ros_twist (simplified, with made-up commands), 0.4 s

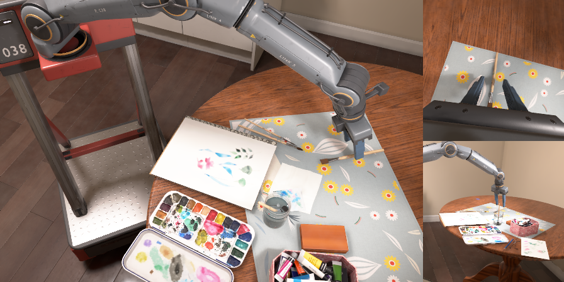R 605 671 56, 6 34 -94, 99 -17 0, 54. Camera 1039 70 897, -57 22 -79, 38 93 -1

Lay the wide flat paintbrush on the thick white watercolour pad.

twist: {linear: {x: 0.009, y: 0.025, z: -0.079}, angular: {x: 0.00, y: 0.00, z: 0.00}}
gripper: {position: 0.036}
